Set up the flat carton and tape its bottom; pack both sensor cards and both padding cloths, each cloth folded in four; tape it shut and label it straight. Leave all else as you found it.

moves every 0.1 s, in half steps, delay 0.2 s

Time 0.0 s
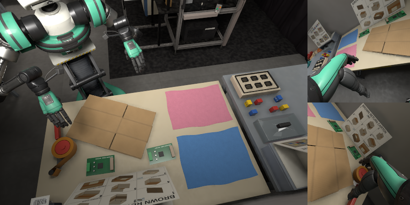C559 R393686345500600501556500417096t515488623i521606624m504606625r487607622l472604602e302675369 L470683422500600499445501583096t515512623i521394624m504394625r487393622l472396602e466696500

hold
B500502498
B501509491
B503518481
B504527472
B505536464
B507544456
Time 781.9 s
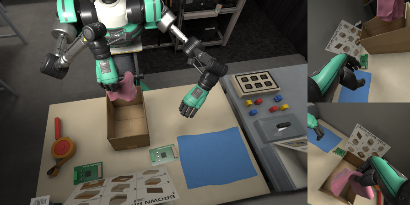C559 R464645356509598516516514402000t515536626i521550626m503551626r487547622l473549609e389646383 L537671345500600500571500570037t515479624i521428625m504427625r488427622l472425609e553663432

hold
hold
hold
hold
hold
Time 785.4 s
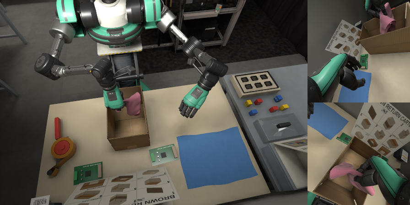C559 R464673353505590544515542411000t515536626i521550626m503551626r487547622l473549609e382648384 L537671345500600500571500570037t515479624i521428625m504427625r488427622l472425609e553663432

R499546502511500502500
R500544503511500502500
R499546502511502502500
R499546504511500502500
R499542504510500501500
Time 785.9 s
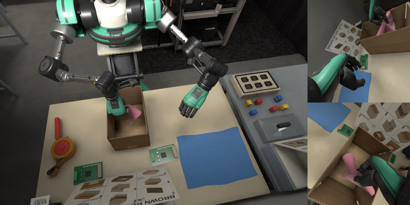C559 R464685354503585553515552416000t515536626i521550626m503551626r487547622l473549609e384653385 L537671345500600500571500570037t515479624i521428625m504427625r488427622l472425609e553663432

R499534504507500501500
R500526503506500502500
R500518503504500501500
hold
R499502502
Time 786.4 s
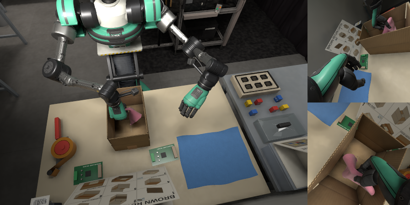C559 R464695355502581559514558420000t515536626i521550626m503551626r487547622l473549609e385657386 L537671345500600500571500570037t515479624i521428625m504427625r488427622l472425609e553663432

hold
hold
hold
hold
hold
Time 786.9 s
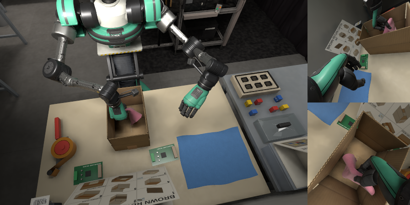C559 R464695355502580559514559420000t515536626i521550626m503551626r487547622l473549609e385658386 L537671345500600500571500570037t515479624i521428625m504427625r488427622l472425609e553663432

hold
hold
hold
hold
R500498500496500499500
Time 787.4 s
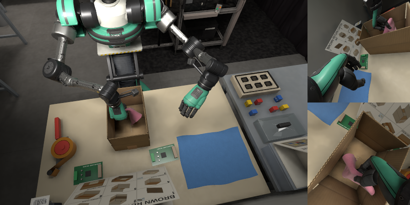C559 R464695355502580559514559420000t515536626i521550626m503551626r487547622l473549609e385658386 L537671345500600500571500570037t515479624i521428625m504427625r488427622l472425609e553663432

R500496500491500498500
R499496502486500498500e482496500
R499496504481500497500
R499494504481500497500
R500494503481500497500
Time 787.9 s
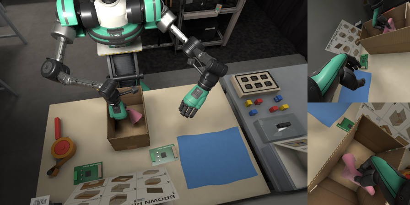C559 R464695355503585553514552416000t515536626i521550626m503551626r487547622l473549609e383658386 L537671345500600500571500570037t515479624i521428625m504427625r488427622l472425609e553663432

R499494502480500496500
R499494504480500496500
R499494504481500497500
R499496504481500497500
R500496503480500496500
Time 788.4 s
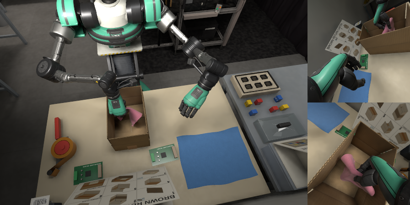C559 R464694355506593537516536408000t515536626i521550626m503551626r487547622l473549609e378658387 L537671345500600500571500570037t515479624i521428625m504427625r488427622l472425609e553663432

R500496503480500496500
R500496503481500497500
R497496503481500497500
R499496504481500497500
R499496504483500498500
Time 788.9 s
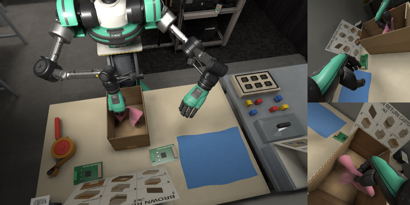C559 R464693355509597521516519403000t515536626i521550626m503551627r487547622l473549609e373659389 L537671345500600500571500570037t515479624i521428625m504427625r488427622l472425609e553663432

R500498503489500498500t506544475
R500498500493500499500
R500498500496500499500
hold
hold
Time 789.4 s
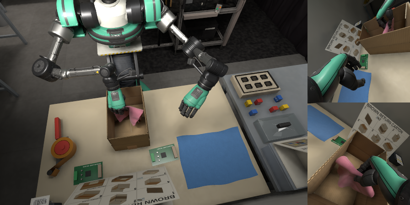C559 R464693355510599509517508402000t515536626i521550626m503551627r487547622l473549609e371660390 L537671345500600500571500570037t515479624i521428625m504427625r488427622l472425609e553663432

hold
hold
hold
hold
hold
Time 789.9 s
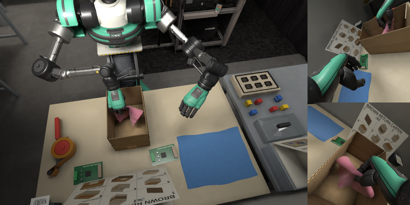C559 R464693355511599509517507402000t515536625i521550626m503551627r487547622l473549609e371660390 L537671345500600500571500570037t515479624i521428625m504427625r488427622l472425609e553663432

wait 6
R499500502496500499500
R500498503490500499500
R500498503486500498500
R500498503484500497500e487496502
R499498504481500497500
R497496503481500497500
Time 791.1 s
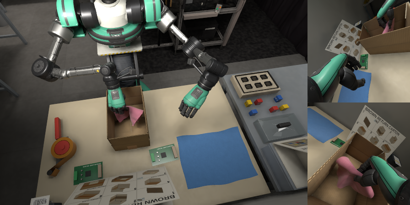C559 R464692355512599503517501401000t515536625i521550626m503551627r487547622l473549609e370660390 L537671345500600500571500570037t515479624i521428625m504427625r488427622l472425609e553663432

R499498504481498497500
R499498504481498497500
R499498504481500497500
R500498503481500497500
R500500503484500497500
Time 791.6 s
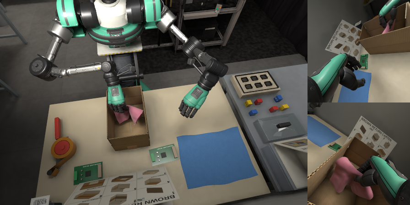C559 R464692355514598487517485403000t515536625i521550626m503551627r487547622l473549609e367660391 L537671345500600500571500570037t515479624i521428625m504427625r488427622l472425609e553663432

R500498503485500495500
R500498503489500498500
R500500503491500498500
R500500503496500499500
hold
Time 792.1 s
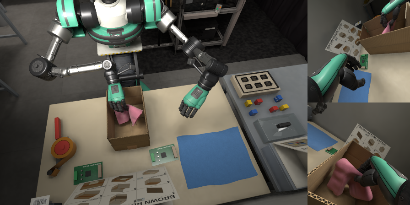C559 R464692356517595474517471406000t515536625i521550626m503551627r487547622l473549609e365662392 L537671345500600500571500570037t515479624i521428625m504427625r488427622l472425609e553663432

R500498500
hold
hold
hold
hold
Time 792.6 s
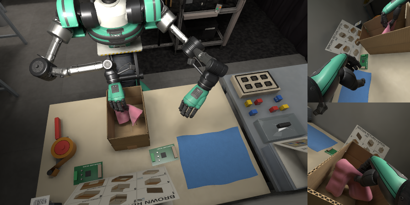C559 R464692356517594472516469406000t515536625i521550626m503551627r487547622l473549609e365662393 L537671345500600500571500570037t515479624i521428625m504427625r488427622l472425609e553663432

hold
R498500499
hold
hold
hold
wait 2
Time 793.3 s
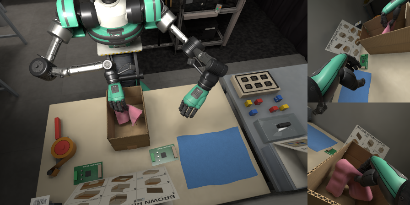C559 R464692355517594472516469406000t515536625i521550626m503551627r487547622l473549609e365662393 L537671345500600500571500570037t515479624i521428625m504427625r488427622l472425609e553663432

R500488497497500500500
R501476496
R501464493496500499500
R502458491494500498500e502480491
R501456490493500499500
R502456491493500499500
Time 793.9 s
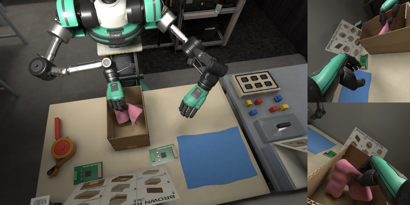C559 R464686354518594470516467407000t515536625i521550626m503551627r487547622l473549609e366661392 L537671345500600500571500570037t515479624i521428625m504427625r488427622l472425609e553663432

R502456491493500499500
R502456491493500499500
R501458490493500499500
R502460489493500499500
R502460489491500498500
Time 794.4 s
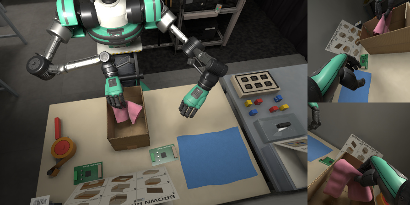C559 R464675351518591464516461409000t515536625i521550626m503551627r487547622l473549609e366657390 L537671345500600500571500570037t515479624i521428625m504427625r488427622l472425609e553663432

R502462491487500497500e501484496
R502462491480500496500e498484496
R501460490477500496500
R502462489476500495500
R502460486474500496500
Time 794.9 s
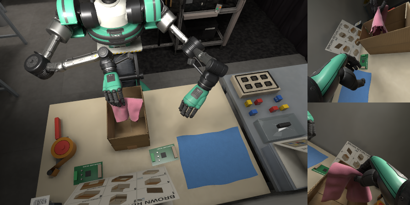C559 R465665348520586453515450415000t515537625i521550626m503551627r487547622l473549609e367653389 L537671345500600500571500570037t515479624i521428625m504427625r488427622l472425609e553663432

R502464489474500496500
R502464489474500496500
R501468490474500493500
R501472490476500495500
R501476493474500496500e497496500
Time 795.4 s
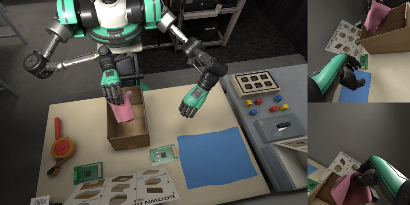C559 R466655344523572435513432428000t515537625i522550626m503551627r487547622l473549609e366652389 L537671345500600500571500570037t515479624i521428625m504427625r488427622l472425609e553663432

R501480496474500496500e497496500
R500484500476500495500e496502502
R500488503476500495500e497508503
R500490503473500495500e497508503
R500494503474500496500
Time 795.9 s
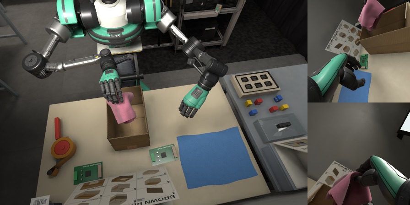C559 R466649342526555421509417445000t515537625i522550626m503552627r487547622l473549609e365651389 L537671345500600500571500570037t515479624i521428625m504427625r488427622l472425609e553663432

R499496502477500496500
R500498500480500496500
R500500500484500497500
R499500502489500498500
hold
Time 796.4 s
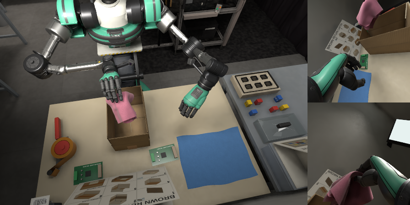C559 R466647342528537411506407463000t515537625i522550626m503552627r487547622l473549609e365654390 L537671345500600500571500570037t515479624i521428625m504427625r488427622l472425609e553663432

hold
Rm503484491
R502498501
hold
hold
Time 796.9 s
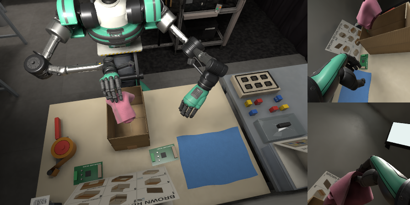C559 R466647342528534410506406467000t515537625i522550626m502552627r487547622l473549609e365655390 L537671345500600500571500570037t515479624i521428625m504427625r488427622l472425609e553663432

hold
hold
hold
hold
hold
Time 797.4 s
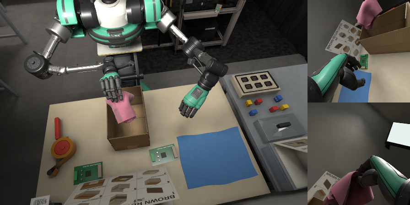C559 R466647342528534410506406467000t515537625i522550626m502552627r487547622l473549609e365655390 L537671345500600500571500570037t515479624i521428625m504427625r488427622l472425609e553663432

hold
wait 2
R499498502506500500500
R499498502511500502500
R499498504517500504500
R499496507522500506500
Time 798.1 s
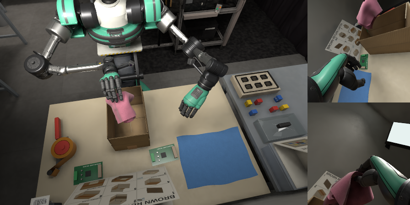C559 R466647342528535411506406465000t515537625i522550626m502552627r487547622l473549609e365655390 L537671345500600500571500570037t515479624i521428625m504427625r488427622l472425609e553663432

R499496507523500504500e501484496
R499496507524500503500
R499498507524500503500
R499498507524500505500
R498498506524500505500
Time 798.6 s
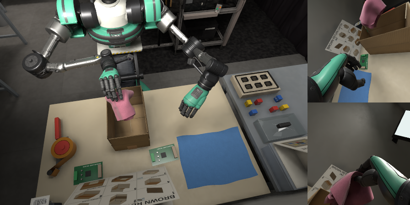C559 R466647344526552419509415449000t515537625i522550626m502552627r487547622l473549609e365652389 L537671345500600500571500570037t515479624i521428625m504427625r488427622l472425609e553663432

R498498506524500505500
R498500506523500504500
R500500506523500504500
R500500506526502504500e509484492
R499500507526502504500
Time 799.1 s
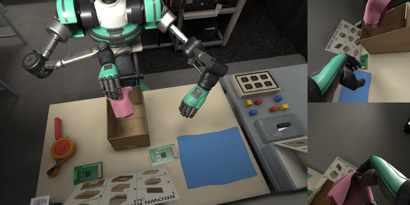C559 R465648346524569432512428431000t515537625i522550626m502551627r487547622l473549609e366650388 L537671345500600500571500570037t515479624i521428625m504427625r488427622l472425609e553663432

R498502506523500504500
R499504504523500504500
R499504504524500505500
R498504506524500505500
R499510507524500503500
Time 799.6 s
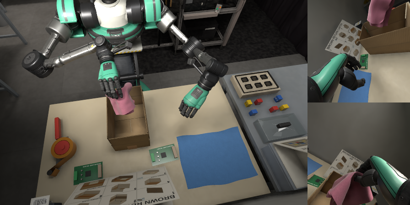C559 R465649348521583448514445418000t515537625i522550626m502551627r487547622l473549609e369647387 L537671345500600500571500570037t515479624i521428625m504427625r488427622l472425609e553663432

R498514506524500503500
R499516504524500505500
R500518506524500505500
R500522506523500504500
R498524506523500504500
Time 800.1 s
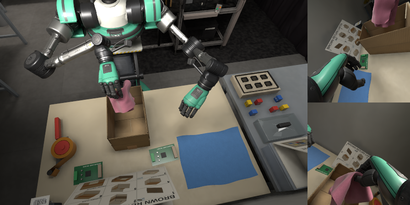C559 R464652350518593468516465408000t515537625i522550626m502551627r487547622l473549609e372647386 L537671345500600500571500570037t515479624i521428625m504427625r488427622l472425609e553663432

R498526506524500505500e504500498
R499526504526500504500
R500526506521500503500
R499528504517500502500
R499532504511500502500m503485492
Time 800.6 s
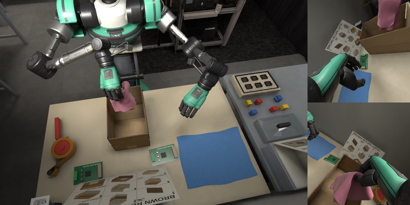C559 R464659352514598489516487402000t515537625i522550626m502551627r487547622l473549609e374648385 L537671345500600500571500570037t515479624i521428625m504427625r488427622l472425609e553663432

R499538504509500502500
R499542504507500501500
R499542504507500501500
R498544506507500501500
R498544506506500502500
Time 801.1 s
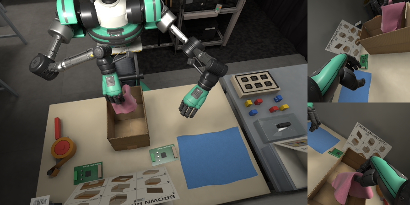C559 R464668354513599500517498401000t515537625i522550626m504551627r487547622l473549609e374652386 L537671345500600500571500570037t515479624i521428625m504427625r488427622l472425609e553663432

R500544506506500502500
R500542506506500500500
R500542506504500501500
R498542506e492510506
R499540507503500500500
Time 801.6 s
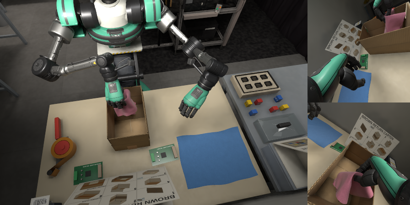C559 R464680355512599506517504401000t515537625i522550626m504551627r487547622l473549609e373657388 L537671345500600500571500570037t515479624i521428625m504427625r488427622l472425609e553663432

R498538506503500500500
R498538506503500500500
R498532506
R499524504503500500500
R500516503
